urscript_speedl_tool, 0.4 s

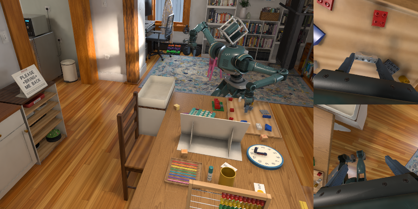R 365 714 2324, 0 100 0, -34 0 94, 110. L 762 981 1668, 0 100 0, 22 0 98, 62. Base. Camera 1768, 1 49 87, 100 -1 0

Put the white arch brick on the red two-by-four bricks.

speedl(in_tool([0.000, 0.000, 0.000, 0.00, 0.00, 0.00]), a=5) # right
rq_move(0) # right
speedl(in_tool([0.147, 0.053, -0.077, 0.01, 0.00, -0.04]), a=5) # left
rq_move(133) # left
set_base([0.000, 0.000, 0.000])
